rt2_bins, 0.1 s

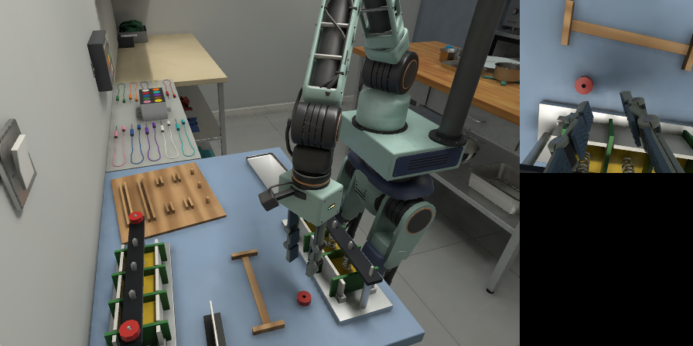R 388 317 84, 1 0 -100, 43 -90 0, 40. Base. Camera 615 760 586, -25 -81 -53, -96 30 1

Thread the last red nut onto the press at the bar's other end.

0 131 134 124 127 128 135 171 128 128 128
